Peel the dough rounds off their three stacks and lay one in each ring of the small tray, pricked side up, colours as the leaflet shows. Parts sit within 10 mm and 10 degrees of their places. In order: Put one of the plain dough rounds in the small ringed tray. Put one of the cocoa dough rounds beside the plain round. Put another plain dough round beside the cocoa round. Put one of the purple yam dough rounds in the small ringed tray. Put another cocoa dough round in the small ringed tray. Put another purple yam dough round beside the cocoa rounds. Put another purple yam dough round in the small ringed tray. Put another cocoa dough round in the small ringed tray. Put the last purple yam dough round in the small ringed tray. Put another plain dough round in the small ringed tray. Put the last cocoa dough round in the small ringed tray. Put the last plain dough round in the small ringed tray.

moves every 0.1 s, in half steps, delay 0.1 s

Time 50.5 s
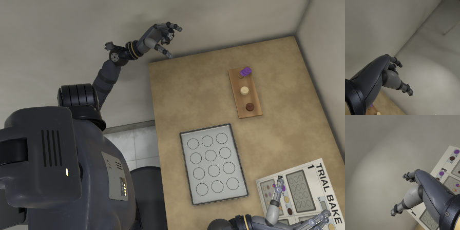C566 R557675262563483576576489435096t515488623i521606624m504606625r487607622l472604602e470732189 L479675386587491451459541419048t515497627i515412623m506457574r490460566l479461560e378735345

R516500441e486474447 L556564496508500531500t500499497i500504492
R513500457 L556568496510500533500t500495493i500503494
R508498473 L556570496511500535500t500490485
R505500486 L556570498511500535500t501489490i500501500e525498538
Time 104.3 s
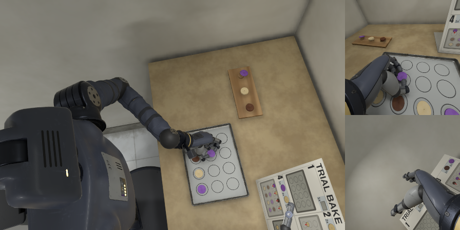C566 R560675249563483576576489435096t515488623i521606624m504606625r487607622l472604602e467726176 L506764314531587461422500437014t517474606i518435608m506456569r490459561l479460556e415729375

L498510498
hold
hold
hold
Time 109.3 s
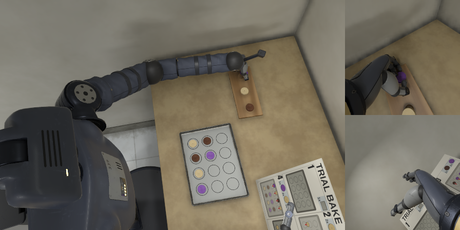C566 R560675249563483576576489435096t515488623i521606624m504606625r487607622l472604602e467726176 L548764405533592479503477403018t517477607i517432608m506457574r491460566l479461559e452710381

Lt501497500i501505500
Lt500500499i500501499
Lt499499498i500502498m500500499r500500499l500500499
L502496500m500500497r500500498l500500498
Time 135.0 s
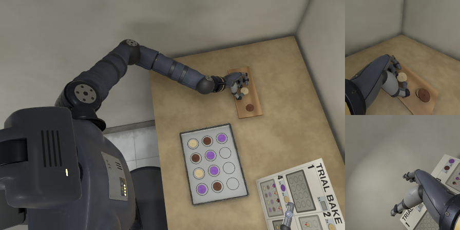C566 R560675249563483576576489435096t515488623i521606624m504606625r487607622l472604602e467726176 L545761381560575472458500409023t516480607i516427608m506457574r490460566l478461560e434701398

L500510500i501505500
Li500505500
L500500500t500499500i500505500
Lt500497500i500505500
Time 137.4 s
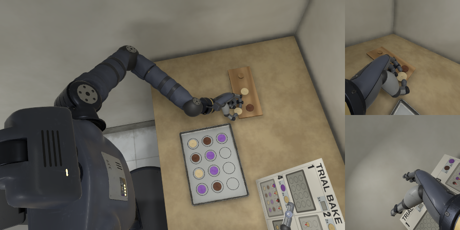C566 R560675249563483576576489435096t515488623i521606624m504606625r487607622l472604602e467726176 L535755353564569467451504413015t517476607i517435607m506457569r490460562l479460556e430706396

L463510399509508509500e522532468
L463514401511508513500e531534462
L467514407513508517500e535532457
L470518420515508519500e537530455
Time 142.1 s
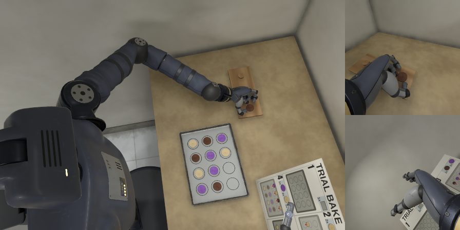C566 R560675249563483576576489435096t515488623i521606624m504606625r487607622l472604602e467725176 L549762362543581460432500427024t516481607i516426607m506457574r490460566l478461560e442698396

L500508500i501505501
L500502500t501497500i501505500
Lt500498500i500505500
Lt500497500i500505500
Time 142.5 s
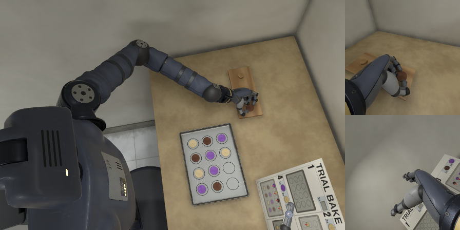C566 R560675249562483576576489435096t515488623i521606624m504606625r487607622l472604602e467725176 L549763362543581460432500427017t517477607i518433608m506457574r490460566l478461560e442698395

Lt500496500i500503500
Lt500499499i501502499l501500499
L500496500m500500498r500500498l501499498
L500490500m500500497r500500497
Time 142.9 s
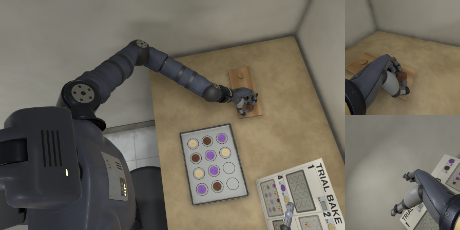C566 R560675249562483576576489435096t515488623i521606624m504606625r487607622l472604602e467725176 L549763362543581460432500427016t517477607i517434609m506457574r490460566l479461559e442698396

L500480500i500502499m500500497l500500498
L500474500t500498500i500503499m500500497r499499498l500500498
L500472500
L500476500
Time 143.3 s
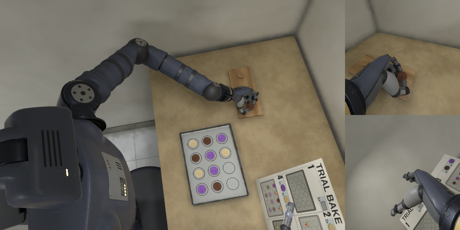C566 R560675249562483576576489435096t515488623i521606624m504606625r487607622l472604602e466725176 L549759362543581460432500427015t517476607i518434608m506457570r490459562l479461556e442696397

hold
L500496500
hold
hold
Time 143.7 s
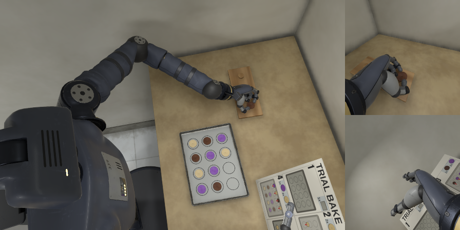C566 R560675249563483576576489435096t515488623i521606624m504606625r487607622l472604602e466725176 L549756362543581460432500427015t517476607i518435608m507457569r490459562l479460556e442695397

L497498490e504494502
L490496477
L481498456494498494500
L473500436491496485500
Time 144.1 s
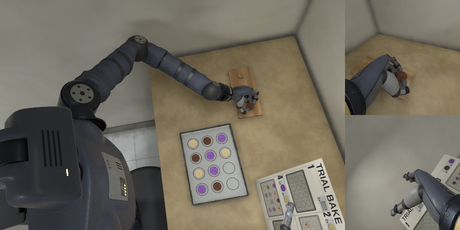C566 R560675249563483576576489435096t515488623i521606624m504606625r487607622l472604602e467726176 L548756358544580460432500427015t517476607i518435608m507457569r490459562l479460556e441696397

L464500417489494481500
L459500407489494481500
L459504403495494488500e492550467
L459506403498494494500e509546461
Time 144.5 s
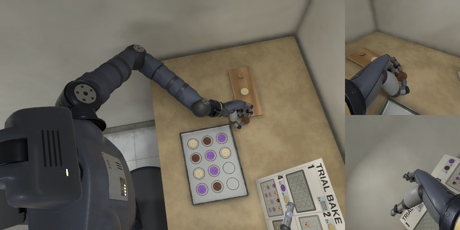C566 R560675249562483576576489435096t515488623i521606624m504606625r487607622l472604602e467725176 L540756340555571456435503424014t517476607i518435608m507457569r490459562l479460556e438708392

L459508403504494500500e520546453
L459508403510494507500e528546444
L461510405515494515500e539542435
L463514411517494519500t500498499i500503499r500500499e544538427
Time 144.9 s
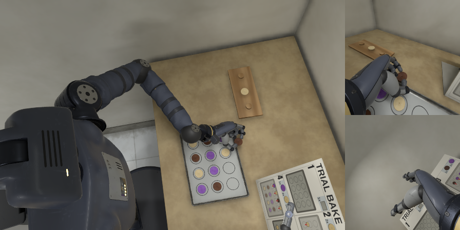C566 R560675249563483576576489435096t515488623i521606624m504606625r487607622l472604602e467726176 L531757319556574462439506421014t517475607i518435608m507457569r490459562l479460556e443717380

L469518426517494519500e541530431
L476520442515496517500e535522438
L481524456509498511500
L486528471
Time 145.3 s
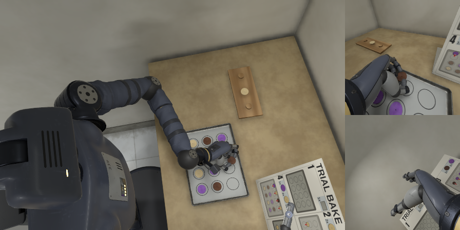C566 R560675249563483576576489435096t515488623i521606624m504606625r487607622l472604602e467726176 L525761304547584473441507419014t517475607i517435608m507457569r490459561l479460556e450723367

L493526483
L496520494
hold
hold
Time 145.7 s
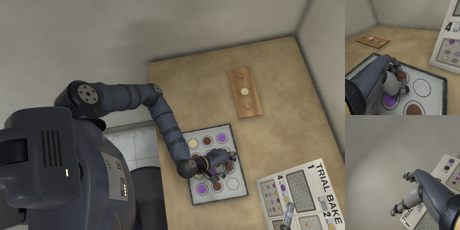C566 R560675249563483576576489435096t515488623i521606624m504606625r487607622l472604602e467726176 L523767301546585474442507419013t517475607i517435608m507457569r490459561l479460556e449725364

hold
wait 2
Lt500499500i500501500
Lt500501500i500499500
Lt500503500i500498500
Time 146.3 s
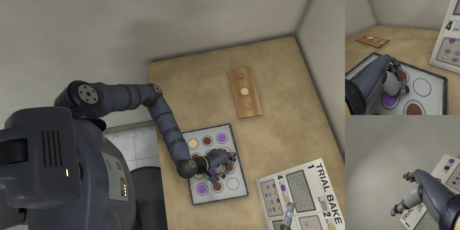C566 R560675249563483576576489435096t515488623i521606624m504606625r487607622l472604602e467726176 L523766301546585474441507419013t517474607i517435608m507457569r490459561l479460556e449725364

Lt500504500i500496500
Lt498509501i499489500m500500502r500500502l500500501
Lt498507500i498489499m500500503l500500502
Lm500500504r500501503
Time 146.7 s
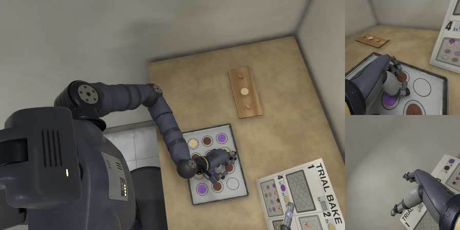C566 R560675249563483576576489435096t515488623i521606624m504606625r487607622l472604602e467726176 L523766301546585474441507419027t516483607i516425608m506457571r490459563l478460557e449725364

Lr500500502l500500502
Li500499500r500500502
L500498500
L502490504m500500501r500500501l501500501
L503478512500498500500
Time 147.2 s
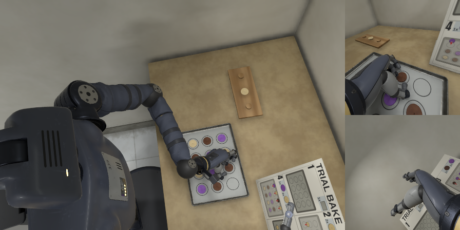C566 R560675249563483576576489435096t515488623i521606624m504606625r487607622l472604602e467726176 L523766301546585474441507419029t516484607i516422607m506457574r490459565l478461559e449725365

L508474529498492496500
L511476543497482490500e493492518
L514482557495474484500e489496517
L515484563495470482500e485500515
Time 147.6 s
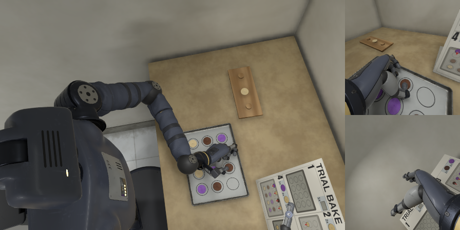C566 R560675249562483576576489435096t515488623i521606624m504606625r487607622l472604602e467725176 L525761308553582477450508414029t516484607i516422607m506457574r490459566l479461559e448723368

L517490569495468484500e485502511
L519490570495466486500e487502509
L519494574495466488500e490502505
L519494574495466488500e494500506
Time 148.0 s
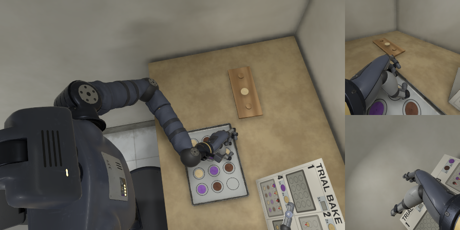C566 R560675249563483576576489435096t515488623i521606624m504606625r487607622l472604602e467726176 L529758322565575487470510405030t516484607i516422607m506457574r490459566l479461559e446724370

L520494576495464490500
L520494576494464494500e495508492
L521496574494464496500e488520479
L520498576494462498500e490522471
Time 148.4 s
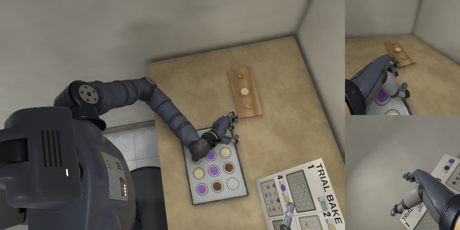C566 R560675249563483576576489435096t515488623i521606624m504606625r487607622l472604602e467726176 L534757341572569504500506400030t516484607i516422607m506457574r490459566l479461559e443726369

L520500578496462500500e504512476
L520498578496464502500e514506477
L522498578494464504500e518506473
L521500574494466506500
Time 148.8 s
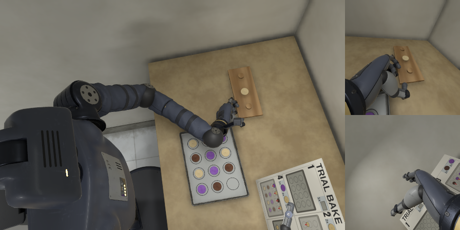C566 R560675249563483576576489435096t515488623i521606624m504606625r487607622l472604602e467726176 L539756359568570521528502404030t516484607i516422607m506457574r490459566l479461559e445728364

L519500568495470508500
L517502563495474508500
L516502555498484504500
L512504549
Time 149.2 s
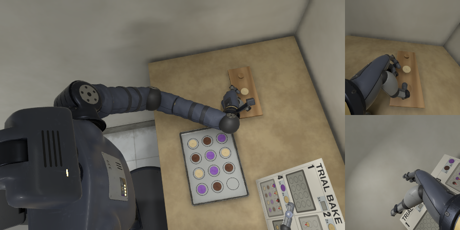C566 R560675249563483576576489435096t515488623i521606624m504606625r487607622l472604602e467726176 L543757374559574532548500412030t516484607i516422607m506457574r490459566l479461559e452725362

L507504535
L504506520
L503504508
hold
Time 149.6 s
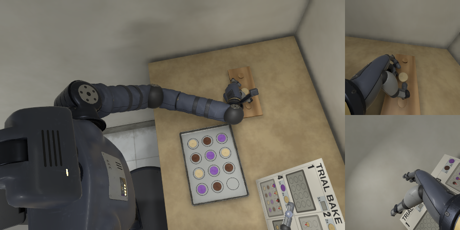C566 R560675249562483576576489435096t515488623i521606624m504606625r487607622l472604602e467726176 L544758381558574533549500413030t516484607i516422607m506457574r490459566l479461559e452724363

hold
hold
L502510506500496500500t501497499i501504500
L507520511500494500500t501495499i501505500
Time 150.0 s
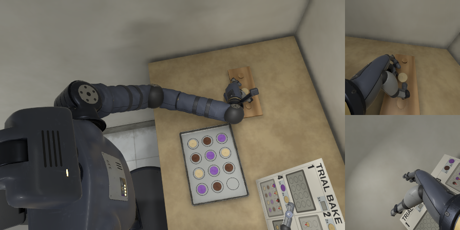C566 R560675249562483576576489435096t515488623i521606624m504606625r487607622l472604602e467726176 L545759382558574533550500413028t516483607i516423608m506457574r490459566l479461559e452724363

L507522509500494500500t501495500i500505500
L504516502500494500500t500496500i500505500
L500508500i500505500
Lt500498500i500505500
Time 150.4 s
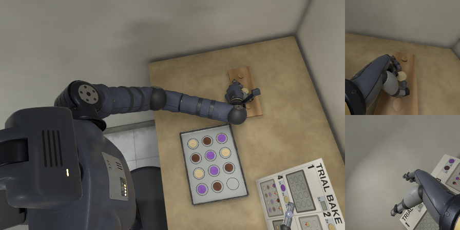C566 R560675249563483576576489435096t515488623i521606624m504606625r487607622l472604602e467726176 L546763383557574536553500415019t516478606i517430608m506457574r490459566l479461559e454724360

L500502502i501505500
L500502500t501497500i501505500
Lt501496500i501505500
Lt500499499i500501499m500500499
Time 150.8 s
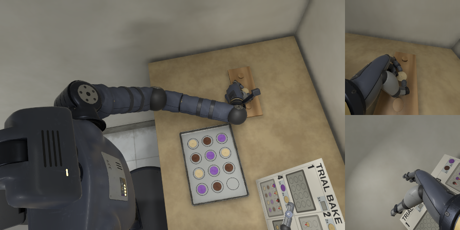C566 R560675249563483576576489435096t515488623i521606624m504606625r487607622l472604602e467726176 L546763383557574536553500415016t517476607i518434608m506457574r490459566l479461559e454724360

L500496500i500501499m500500498r500500498l500500498e501494508
L500490500m500500497r500500497
L500480502t500498500i500503499m500500497r500500497l500500497
L498474500m500500497r500500498
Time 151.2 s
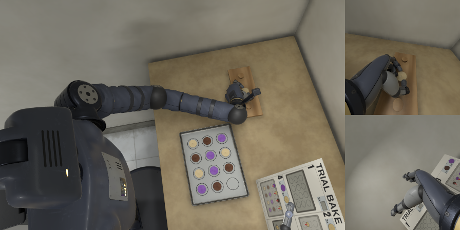C566 R560675249562483576576489435096t515488623i521606624m504606625r487607622l472604602e467726176 L546761383557574536553500415016t517476606i517434608m506457571r490459563l479461557e454723362

L500472500
L500478500
L500486500
hold
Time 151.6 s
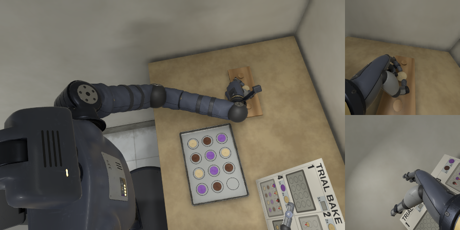C566 R560675249563483576576489435096t515488623i521606624m504606625r487607622l472604602e467726176 L546756383557574536553500415015t517475607i517434608m507457569r490460562l478461556e455722363

hold
hold
L499498490
L496498476
L489498455500508498500
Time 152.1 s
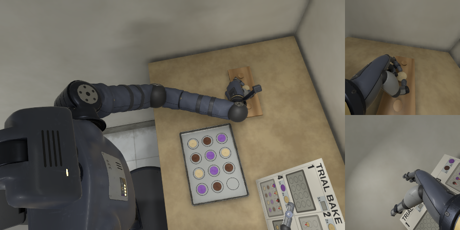C566 R560675249563483576576489435096t515488623i521606624m504606625r487607622l472604602e467726176 L545756381557574536553500415014t517475607i517434608m507457569r490460562l478461556e455723362

L487498439502516494500
L483498427507526492500e470518502
L482500416506532494500e467516506
L480502414506534494500e467516506
